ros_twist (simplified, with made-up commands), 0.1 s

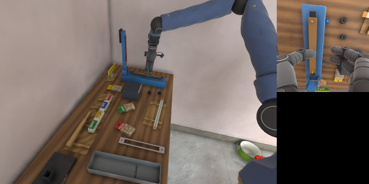R 391 -914 125, 1 1 -100, 39 92 1, 39, tips 0 -31 158, 15 30 160, -15 29 160. Base. Camera 683 -2 679, -19 -76 -62, -98 18 7

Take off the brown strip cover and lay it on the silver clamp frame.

twist: {linear: {x: -0.029, y: -0.101, z: -0.083}, angular: {x: 0.00, y: 0.00, z: 0.00}}
gripper: {position: 0.039}
thumb: {thumb_x: 0.000, thumb_y: 0.000, thumb_z: 0.000}
index: {index_x: 0.000, index_y: 0.000, index_z: 0.000}
middle: {middle_x: 0.000, middle_y: 0.000, middle_z: 0.000}
cmd_vel: {linear: {x: 0.000, y: 0.000}, angular: {z: 0.00}}
